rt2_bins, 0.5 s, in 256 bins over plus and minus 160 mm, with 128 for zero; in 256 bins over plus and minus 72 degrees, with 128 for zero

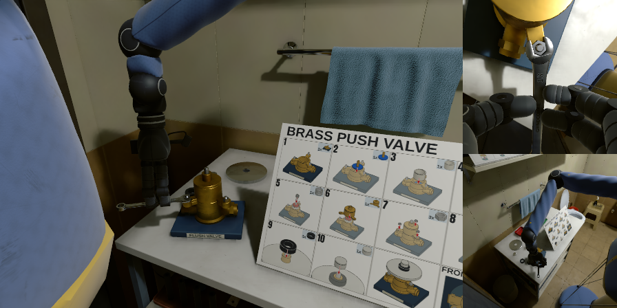R 552 111 886, -17 -7 -98, -84 -51 19, 6, tips 0 -16 159, 15 12 161, -15 13 161. Camera 69 -281 1276, 84 36 -42, 37 -93 -4

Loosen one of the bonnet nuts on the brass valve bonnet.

0 113 107 128 128 128 182 255 128 128 128 128 128 128 128 128 128
